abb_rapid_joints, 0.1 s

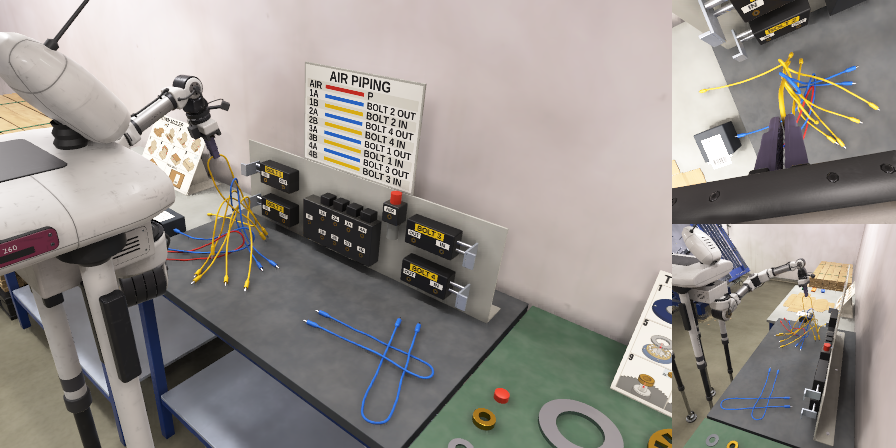R joints -80 108 71 71 -106 -96 11, 723 372 1188, 30 -4 -95, -15 -99 -1, 5. Torso joints 648. Base. Camera -150 -853 1705, 69 57 -46, 65 -76 4
MoveAbsJ [-80.3,108.4,71.2,71.4,-105.8,-95.5,11.1], vmax, fine, tool0;
g_MoveTo 4.5;
Set_torso [648.4];
Set_base [0.0,0.0,0.0];

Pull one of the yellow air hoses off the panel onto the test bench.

MoveAbsJ [-84.4,107.7,65.7,78.5,-111.1,-100.1,20.5], vmax, fine, tool0;
g_MoveTo 0.1;
Set_base [0.1,0.1,0.0];
